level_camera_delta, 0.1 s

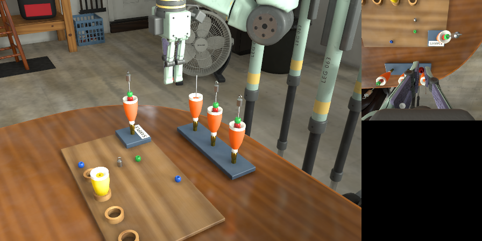R -22 299 748, -1 100 0, -51 0 86, 12. Base. Camera 1258, 0 49 87, 100 -1 0

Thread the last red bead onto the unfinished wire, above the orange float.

R533486526500500499498 B500500500
